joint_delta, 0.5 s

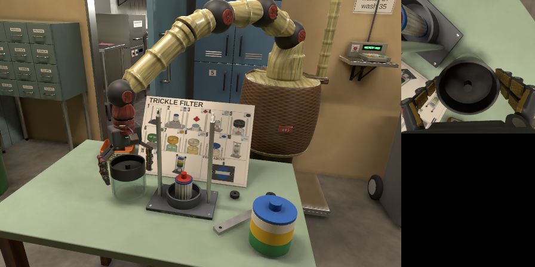R joints 48 66 18 42 0 54 95, 562 -590 72, -1 0 -100, 60 -80 -1, 132. Torso joints 305. Camera 1337 -331 572, -92 -3 -40, -5 100 4

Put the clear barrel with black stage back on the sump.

R500504500498500497500500
